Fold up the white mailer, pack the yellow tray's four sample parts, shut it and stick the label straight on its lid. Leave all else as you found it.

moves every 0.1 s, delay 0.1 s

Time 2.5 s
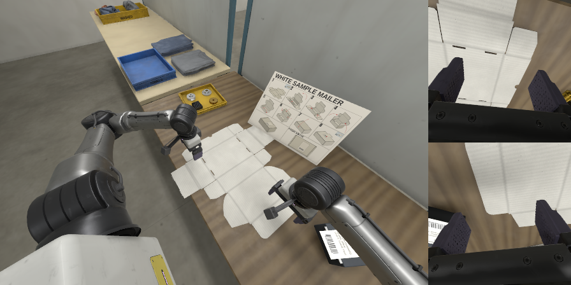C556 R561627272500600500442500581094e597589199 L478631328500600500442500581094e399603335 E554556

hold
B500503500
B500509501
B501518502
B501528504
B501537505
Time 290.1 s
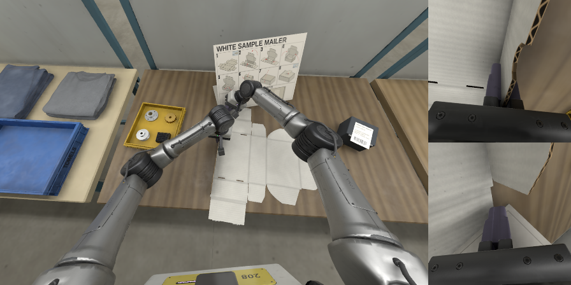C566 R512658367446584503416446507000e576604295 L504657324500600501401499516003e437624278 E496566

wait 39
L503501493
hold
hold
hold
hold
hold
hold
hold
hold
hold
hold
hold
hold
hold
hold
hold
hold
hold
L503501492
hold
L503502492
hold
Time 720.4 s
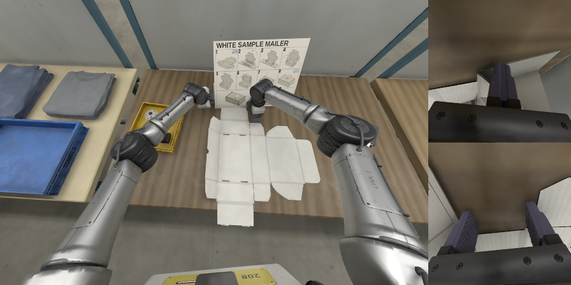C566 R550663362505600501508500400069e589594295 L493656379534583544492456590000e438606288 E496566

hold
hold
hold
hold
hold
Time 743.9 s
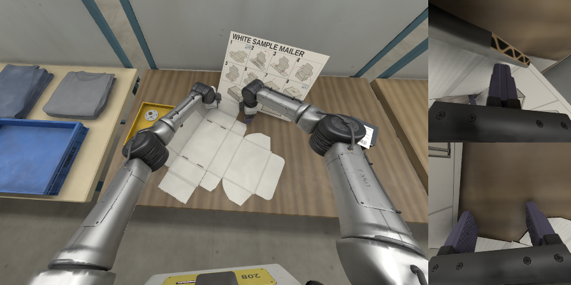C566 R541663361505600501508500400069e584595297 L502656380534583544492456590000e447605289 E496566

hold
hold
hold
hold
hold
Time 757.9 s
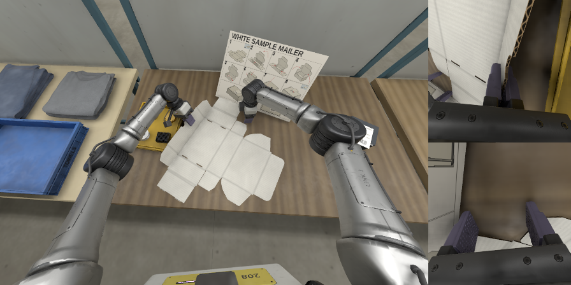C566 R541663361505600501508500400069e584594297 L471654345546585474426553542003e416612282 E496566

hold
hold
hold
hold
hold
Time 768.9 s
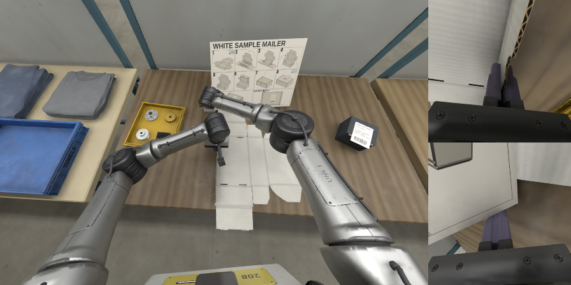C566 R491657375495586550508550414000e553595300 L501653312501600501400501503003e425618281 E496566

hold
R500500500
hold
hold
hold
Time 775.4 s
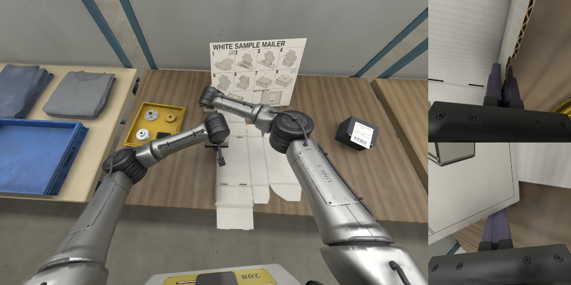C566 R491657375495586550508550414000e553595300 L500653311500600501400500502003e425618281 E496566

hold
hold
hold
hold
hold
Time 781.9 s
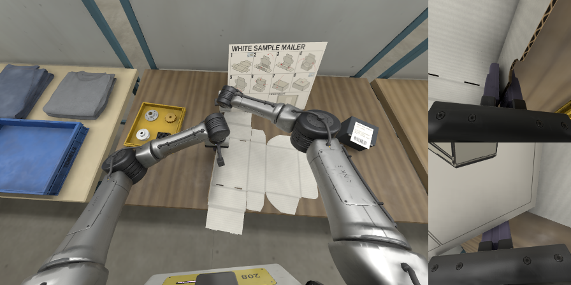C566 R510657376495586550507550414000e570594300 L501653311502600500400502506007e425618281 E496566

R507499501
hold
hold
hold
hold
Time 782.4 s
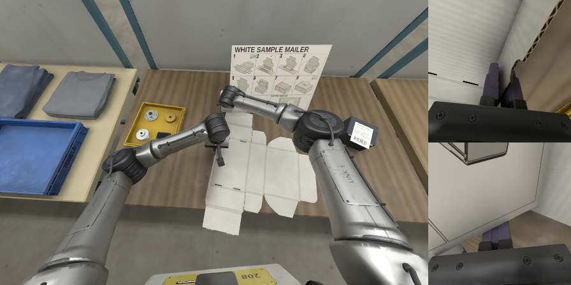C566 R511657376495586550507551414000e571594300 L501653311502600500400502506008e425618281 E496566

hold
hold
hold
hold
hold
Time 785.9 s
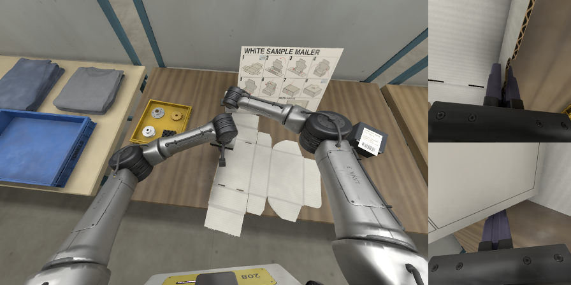C566 R519655374498586550503550414000e580592299 L510651311500600500403500525003e434614281 E496566

R526501497499504500500e519495497 L516500499500504500500 B500500521
R526500496500504500500 L517500498500505501500 B500500522
R528499496500505500500 L518500498500505501500 B500500523
R528500495500505500500 L517500497500505501500 B500500523
R527501495500504500500 L517500497500504500500 B500500523
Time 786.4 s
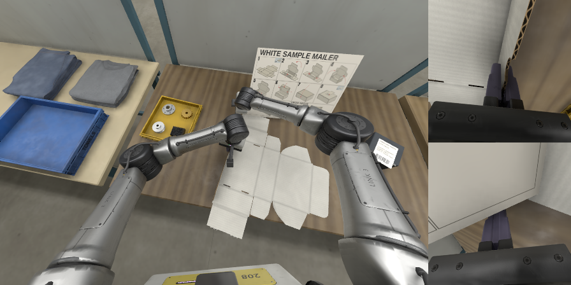C566 R533655371502587550496550413000e590591295 L518651308500600500406500534003e442614281 E496566

R526500494500504500500 L517500497500504500500e515495502 B500500522
R525500494500504500500 L516500497500504501500 B500500521
R524500495500504500500 L515500497500504501500 B500500520
R522500495500504500500 L514500497500503501500 B500500518
R519500495500503500500 L512500497500503501500 B500500516
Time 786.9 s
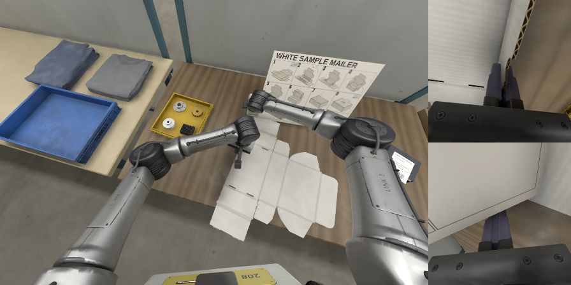C566 R549658369505587550490550414000e603593292 L529654307500600500408500540003e452615282 E496566

R516500495500503500500 L510500498500502500500 B500500514
R514500496 L508500498500502500500 B500500512
R510500497500502500500 L506500498 B500500509
R507500498 L504500499500501501500 B500500506
R503500499 L503500500 B500500503
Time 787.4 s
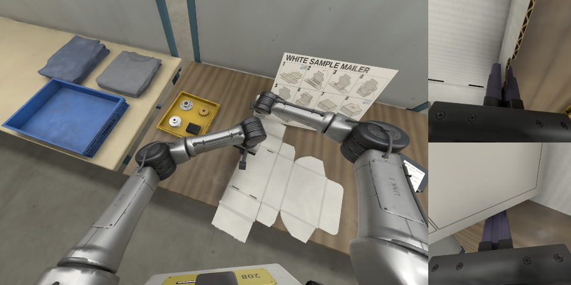C565 R555654368508587550486550415000e607589291 L533650308501600500411501545003e455611284 E496566

L501500500
hold
hold
L500500500500500500500
hold
hold
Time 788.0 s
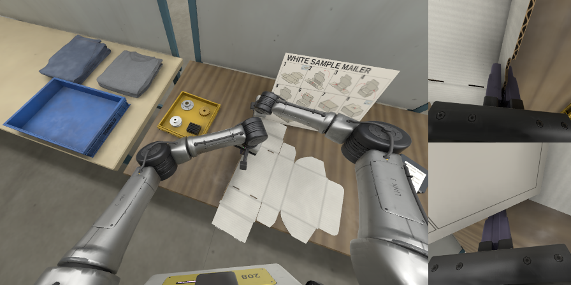C565 R556654368508587549486550415000e607589290 L533650308501600500411501545003e455611284 E496566

hold
R500500494494503497500
R499500487487506494500
R498500485484506493500
R498499485484506492500
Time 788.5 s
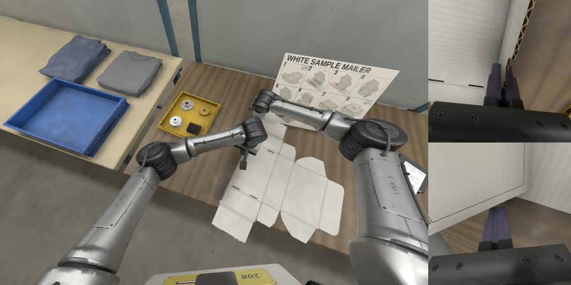C565 R556654364517592535483538409000e603587292 L533650308501600500411501545003e455611284 E496566

R498499485485507492500
R499499485485507492500
R501500486484506491500
R502500488485505491500
R504500491486504490500
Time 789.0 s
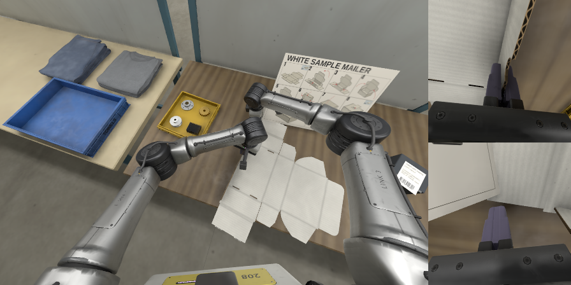C565 R556654356534594506476514404000e594587297 L534650308501600500411501545003e455611284 E496566

R508501494486502489500 L500500500
R512502497488501490500
R516502499491501493500
R512501500495501496500
R504500500499500498500
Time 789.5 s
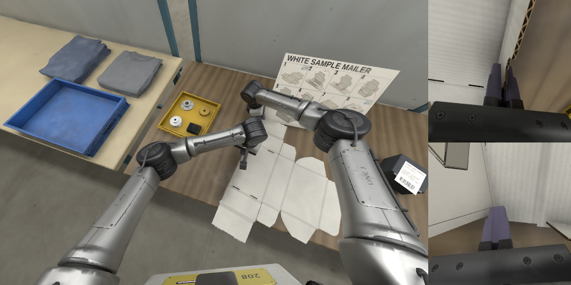C565 R562655355548587487475499403000e587588299 L534650308501600500411501546003e455611284 E496566

hold
R500500500
hold
R501500501
R501500502
R501501503
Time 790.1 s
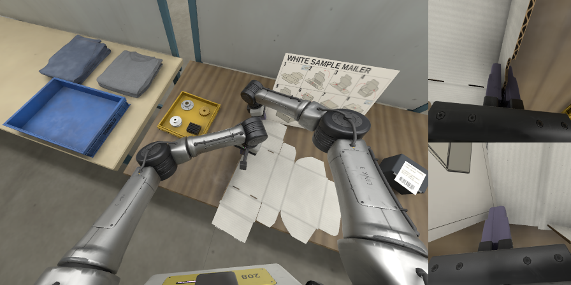C565 R562655355549587488475500403000e586588299 L534650308501600500411501546003e455611284 E496566

R501501502 L499500499
R501501502
R502501503
hold
R502500504
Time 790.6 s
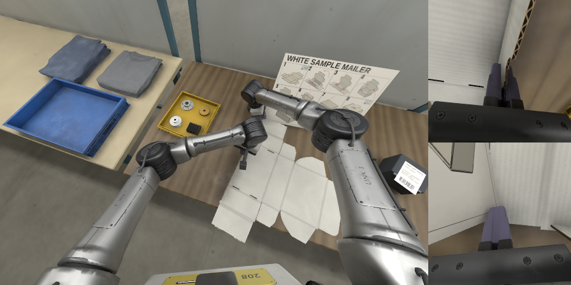C565 R563655356548587487475499403000e586588299 L534650308501600500411501546003e455610284 E496566

hold
hold
L499501497
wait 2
R502500503
R503500504 L498501496
hold
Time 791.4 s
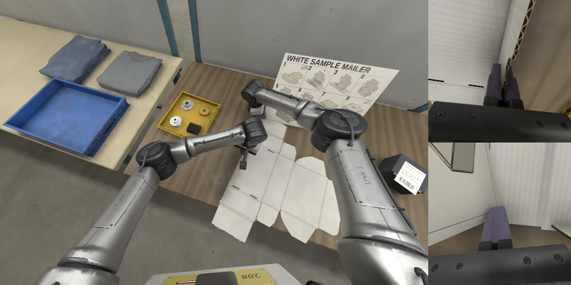C565 R563655356548587486475499403000e585588299 L534650308501600501411501546003e455610284 E496566

R503500505 L498501495
R504501505 L498502495
L497502494
R504500505
hold
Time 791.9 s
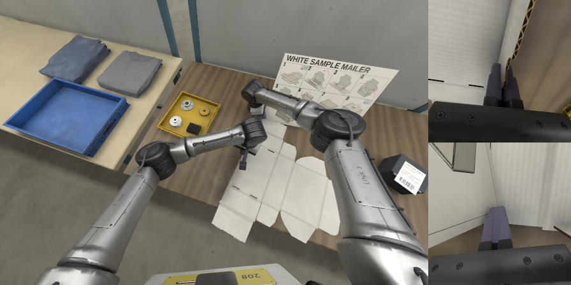C565 R563655356548587486475498403000e585588299 L533649308502600501411501545003e454611284 E496566

hold
hold
R504500505
hold
R505500506 L497503493
hold
hold
R505500506 L497503493
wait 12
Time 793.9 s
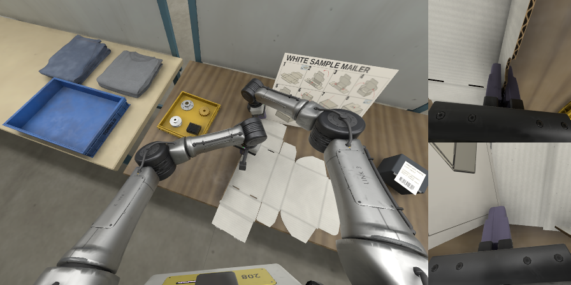C565 R563655356548587485475498403000e584588299 L533649308502600502411501545003e454611284 E496566

hold
hold
hold
hold
hold
hold
hold
hold
L497503492
hold
hold
hold
hold
hold
hold
hold
hold
hold
hold
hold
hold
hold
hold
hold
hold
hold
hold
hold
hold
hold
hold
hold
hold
R506500506
hold
hold
hold
hold
hold
hold
hold
hold
hold
hold
R506501506
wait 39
L497503492
hold
hold
hold
hold
hold
hold
hold
hold
hold
hold
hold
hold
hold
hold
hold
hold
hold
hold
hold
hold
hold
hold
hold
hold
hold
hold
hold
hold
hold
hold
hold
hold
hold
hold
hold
R507501506
hold
hold
hold
hold
hold
hold
hold
hold
hold
hold
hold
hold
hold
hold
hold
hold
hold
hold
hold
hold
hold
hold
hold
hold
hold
R507500506
hold
hold
hold
hold
hold
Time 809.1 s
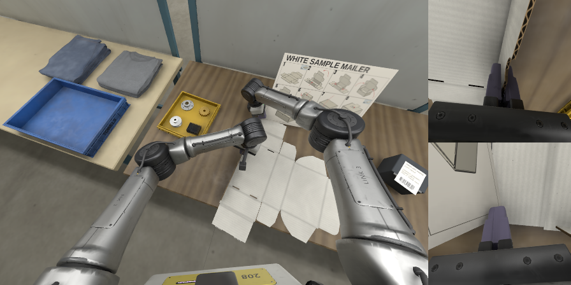C565 R562655357548587486475498403000e584588299 L533649308502600502411501545003e454611284 E496566

hold
hold
hold
hold
hold
R507501506
hold
hold
hold
hold
hold
hold
hold
hold
hold
hold
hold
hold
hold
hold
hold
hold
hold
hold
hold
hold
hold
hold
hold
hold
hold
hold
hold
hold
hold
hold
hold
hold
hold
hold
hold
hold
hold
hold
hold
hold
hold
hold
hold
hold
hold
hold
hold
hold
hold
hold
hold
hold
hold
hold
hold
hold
R507501506
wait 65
R507501506
hold
hold
hold
hold
hold
hold
hold
hold
hold
hold
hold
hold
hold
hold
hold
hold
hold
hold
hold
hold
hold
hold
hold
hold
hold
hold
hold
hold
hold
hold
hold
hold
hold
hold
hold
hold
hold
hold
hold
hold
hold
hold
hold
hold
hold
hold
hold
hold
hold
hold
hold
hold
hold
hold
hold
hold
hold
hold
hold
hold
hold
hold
L498503492
hold
hold
hold
hold
hold
hold
hold
hold
hold
hold
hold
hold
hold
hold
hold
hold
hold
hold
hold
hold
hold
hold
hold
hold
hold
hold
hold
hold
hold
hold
L497503491
hold
R507501506
hold
hold
hold
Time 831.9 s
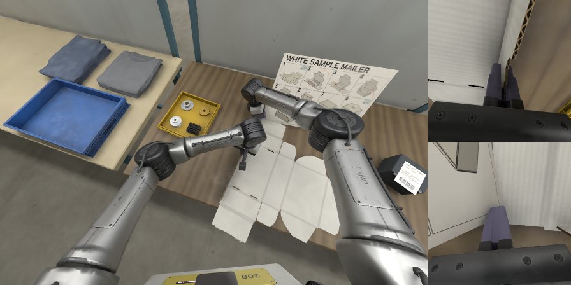C565 R562655357548587485475498403000e584588300 L533649308502600502410501545003e454611284 E496566

hold
hold
hold
hold
hold
hold
hold
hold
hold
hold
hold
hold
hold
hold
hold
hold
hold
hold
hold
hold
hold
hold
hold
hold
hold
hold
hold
R508501506
hold
hold
hold
hold
hold
hold
hold
hold
hold
hold
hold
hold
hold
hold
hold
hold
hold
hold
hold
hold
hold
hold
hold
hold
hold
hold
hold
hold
R508502506
hold
hold
hold
hold
hold
hold
hold
hold
hold
hold
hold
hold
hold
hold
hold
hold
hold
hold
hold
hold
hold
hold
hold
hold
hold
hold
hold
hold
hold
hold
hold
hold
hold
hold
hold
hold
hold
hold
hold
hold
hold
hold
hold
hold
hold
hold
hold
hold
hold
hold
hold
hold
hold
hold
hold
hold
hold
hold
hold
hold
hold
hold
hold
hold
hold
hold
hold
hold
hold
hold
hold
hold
R508502506
hold
hold
hold
hold
hold
hold
hold
hold
hold
hold
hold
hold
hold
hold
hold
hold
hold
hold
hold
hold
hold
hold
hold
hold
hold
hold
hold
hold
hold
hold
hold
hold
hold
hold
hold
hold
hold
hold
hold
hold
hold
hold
R508502506
hold
hold
hold
hold
hold
hold
hold
hold
hold
hold
hold
L498503491
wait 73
R508502506
hold
hold
hold
hold
hold
hold
hold
hold
hold
hold
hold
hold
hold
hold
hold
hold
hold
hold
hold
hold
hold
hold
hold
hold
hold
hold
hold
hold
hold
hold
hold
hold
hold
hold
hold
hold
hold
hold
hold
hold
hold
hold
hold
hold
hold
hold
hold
L498503490
hold
hold
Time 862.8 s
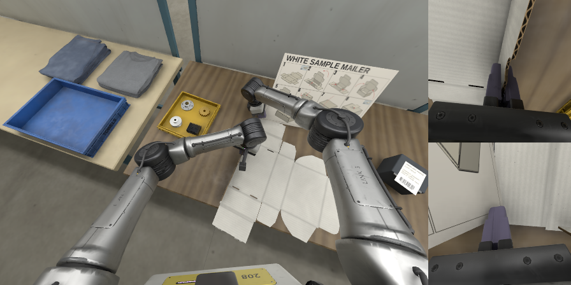C565 R562654357548587485475498403000e583588300 L533649308502600502410501544003e454611284 E496566

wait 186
R508503505
hold
hold
hold
hold
hold
hold
hold
hold
hold
hold
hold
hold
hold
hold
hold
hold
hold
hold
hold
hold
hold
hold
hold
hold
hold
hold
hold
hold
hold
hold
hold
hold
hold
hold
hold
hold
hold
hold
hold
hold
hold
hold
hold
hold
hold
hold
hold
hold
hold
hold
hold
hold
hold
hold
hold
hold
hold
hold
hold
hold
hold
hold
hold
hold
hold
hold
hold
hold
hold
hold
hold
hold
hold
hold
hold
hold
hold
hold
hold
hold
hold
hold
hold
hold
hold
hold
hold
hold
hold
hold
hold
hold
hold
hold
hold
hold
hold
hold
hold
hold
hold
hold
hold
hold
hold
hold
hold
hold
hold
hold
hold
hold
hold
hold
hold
R508503505
hold
hold
hold
hold
hold
hold
hold
hold
hold
hold
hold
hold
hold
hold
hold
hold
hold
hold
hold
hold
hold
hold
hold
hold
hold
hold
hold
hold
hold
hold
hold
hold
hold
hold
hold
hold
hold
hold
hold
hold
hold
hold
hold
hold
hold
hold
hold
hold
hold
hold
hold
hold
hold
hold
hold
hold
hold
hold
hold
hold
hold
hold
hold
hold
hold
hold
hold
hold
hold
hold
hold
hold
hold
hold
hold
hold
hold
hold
L498504490
hold
hold
hold
hold
hold
hold
hold
L498503490
hold
hold
hold
hold
hold
hold
hold
hold
hold
hold
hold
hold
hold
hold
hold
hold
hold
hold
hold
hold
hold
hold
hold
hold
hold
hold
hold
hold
R508504505
hold
hold
hold
hold
hold
hold
hold
hold
hold
hold
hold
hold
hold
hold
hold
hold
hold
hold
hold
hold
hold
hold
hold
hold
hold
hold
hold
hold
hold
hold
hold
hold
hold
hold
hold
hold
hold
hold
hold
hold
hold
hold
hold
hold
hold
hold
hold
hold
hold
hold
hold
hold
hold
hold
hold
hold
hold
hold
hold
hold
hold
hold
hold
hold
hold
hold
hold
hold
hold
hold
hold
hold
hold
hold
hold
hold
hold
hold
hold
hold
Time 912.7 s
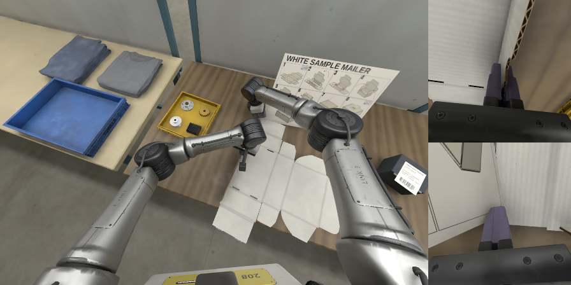C565 R563654358548587485475498403000e583588300 L533649307502600502410501544003e454611284 E496566

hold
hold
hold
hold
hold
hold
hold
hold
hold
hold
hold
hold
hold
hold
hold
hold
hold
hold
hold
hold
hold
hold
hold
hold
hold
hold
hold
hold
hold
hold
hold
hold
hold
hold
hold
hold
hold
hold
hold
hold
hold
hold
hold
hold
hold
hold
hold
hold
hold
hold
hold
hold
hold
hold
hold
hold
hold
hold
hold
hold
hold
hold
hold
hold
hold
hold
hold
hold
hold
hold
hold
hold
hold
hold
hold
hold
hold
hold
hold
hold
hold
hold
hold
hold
R508504505
hold
hold
hold
hold
hold
hold
hold
hold
hold
hold
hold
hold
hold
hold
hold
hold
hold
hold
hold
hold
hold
L498503490
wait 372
L498503490
hold
hold
hold
hold
hold
hold
hold
hold
hold
hold
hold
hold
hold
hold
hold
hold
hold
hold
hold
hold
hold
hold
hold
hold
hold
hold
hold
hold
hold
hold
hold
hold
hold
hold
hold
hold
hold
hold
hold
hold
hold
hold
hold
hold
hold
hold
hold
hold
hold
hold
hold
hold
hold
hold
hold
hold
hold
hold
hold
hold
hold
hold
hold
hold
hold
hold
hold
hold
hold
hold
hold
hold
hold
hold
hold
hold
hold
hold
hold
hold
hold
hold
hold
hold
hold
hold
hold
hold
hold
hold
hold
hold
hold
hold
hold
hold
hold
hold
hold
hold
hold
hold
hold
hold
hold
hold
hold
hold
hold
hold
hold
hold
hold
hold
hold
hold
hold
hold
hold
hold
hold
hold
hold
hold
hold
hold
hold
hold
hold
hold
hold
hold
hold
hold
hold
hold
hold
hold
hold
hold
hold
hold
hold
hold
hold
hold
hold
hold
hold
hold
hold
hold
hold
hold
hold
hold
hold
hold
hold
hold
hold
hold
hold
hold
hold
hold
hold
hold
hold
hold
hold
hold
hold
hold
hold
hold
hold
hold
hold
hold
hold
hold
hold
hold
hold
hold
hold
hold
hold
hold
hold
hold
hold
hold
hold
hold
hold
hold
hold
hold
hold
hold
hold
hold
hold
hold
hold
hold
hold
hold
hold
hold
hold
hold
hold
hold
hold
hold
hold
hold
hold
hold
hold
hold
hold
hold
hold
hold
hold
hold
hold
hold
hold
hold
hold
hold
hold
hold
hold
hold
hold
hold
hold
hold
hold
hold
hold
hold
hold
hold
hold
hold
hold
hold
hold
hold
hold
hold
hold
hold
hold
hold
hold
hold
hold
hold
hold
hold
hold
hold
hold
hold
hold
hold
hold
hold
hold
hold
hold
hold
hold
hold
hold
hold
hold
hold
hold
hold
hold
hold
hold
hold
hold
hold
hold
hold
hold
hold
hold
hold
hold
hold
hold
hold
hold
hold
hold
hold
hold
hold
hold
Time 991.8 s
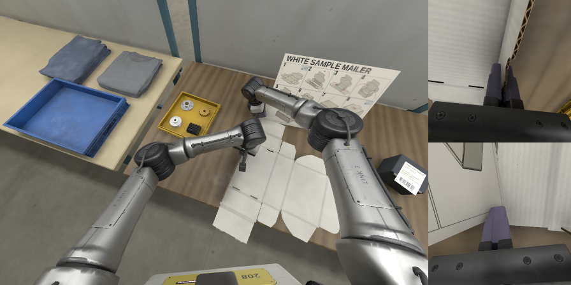C565 R563654358548587486474498403000e583588300 L532649307502600502410501543003e453611284 E496566

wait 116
L498503490
hold
hold
hold
hold
hold
hold
hold
hold
hold
hold
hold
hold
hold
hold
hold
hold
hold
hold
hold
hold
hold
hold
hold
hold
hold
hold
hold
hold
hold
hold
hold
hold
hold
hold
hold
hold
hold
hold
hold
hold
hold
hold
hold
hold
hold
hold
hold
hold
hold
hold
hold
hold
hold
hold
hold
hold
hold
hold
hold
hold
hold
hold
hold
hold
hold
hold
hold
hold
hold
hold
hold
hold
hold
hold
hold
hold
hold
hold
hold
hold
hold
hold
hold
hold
R508505504
hold
hold
hold
hold
hold
hold
hold
hold
hold
hold
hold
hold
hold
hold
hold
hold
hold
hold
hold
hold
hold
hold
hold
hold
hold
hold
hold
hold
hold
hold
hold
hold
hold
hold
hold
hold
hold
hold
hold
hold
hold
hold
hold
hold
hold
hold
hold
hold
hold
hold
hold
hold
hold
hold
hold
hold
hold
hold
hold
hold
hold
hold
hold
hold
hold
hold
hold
R509505504
hold
R510505504
hold
R511505503
hold
hold
hold
R510505504 L497503491496502498500
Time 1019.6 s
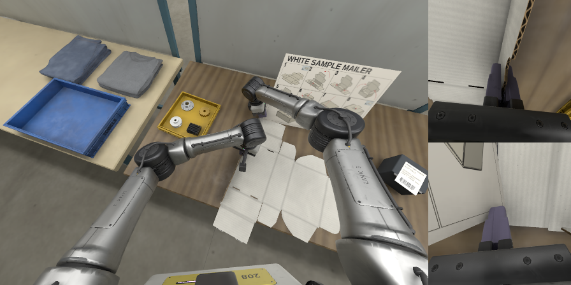C565 R563654358548587486475498403000e584588299 L533649307502600502410501544003e454611284 E496566

L495503491495502495500
R509505504e501498500 L494503492494502493500
R508505504 L494504492494502493500
L495504492495502493500
R508504504 L495504492495502494500
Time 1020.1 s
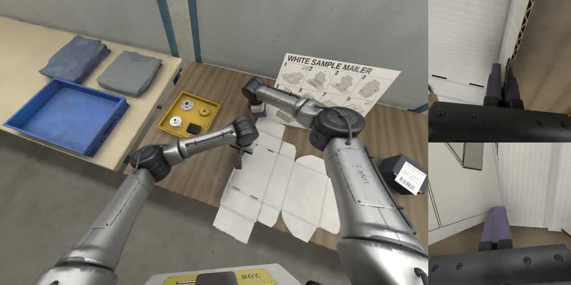C565 R563654358548587486474498403000e583587300 L531649308515599495411516543003e447615282 E496566

L495503492495502493500
L494503492495502493500
L494504492495502493500
L494504492495502493500
R507505504 L494504492495502493500
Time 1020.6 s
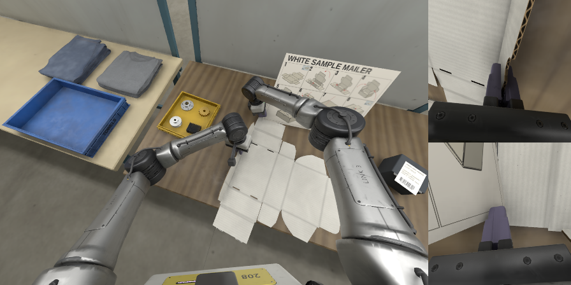C565 R563654358548587486474498403000e583587300 L530649308530595488415533542003e442619280 E496566

L494505492495502493500
L494505492495502493500
L494505492495502493500
L494504492495502493500
L494504492495502493500
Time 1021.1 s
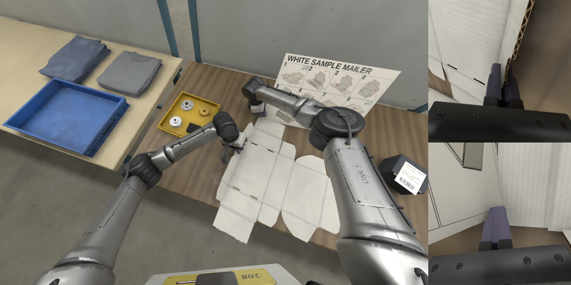C565 R563654358548587486474498403000e583587300 L528650309545587481422549539003e438623276 E496566

L494505492495502493500
L494505492495502493500
L494505492495502493500
L494505492495501494500
L495504491497501497500
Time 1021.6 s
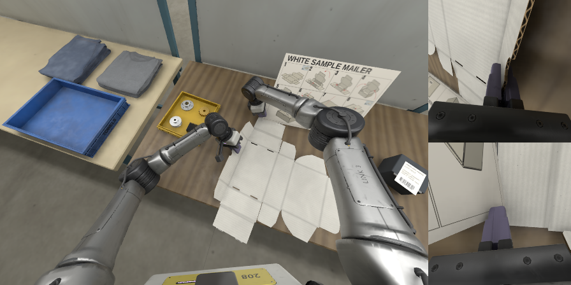C565 R563654358548587486474498403000e583587300 L527651310557578474431563536003e435627273 E496566

hold
hold
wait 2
L495504492
L495503492499500500500
hold
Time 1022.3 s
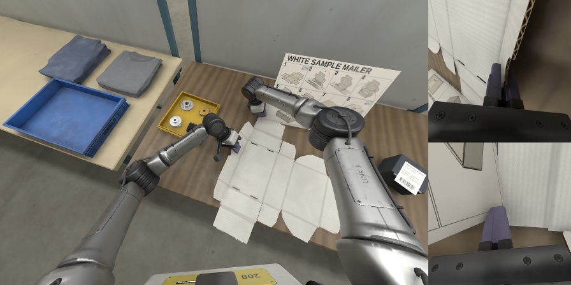C565 R563654358548587486475498403000e583587300 L527651310560576474432565535003e435628272 E496566

L495503493499499501500
hold
hold
hold
L495503493
L495503493499498501500
hold
L494503493
L494503494499497502500
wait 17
R509505504
hold
hold
hold
hold
hold
hold
hold
L494503494
hold
hold
hold
hold
hold
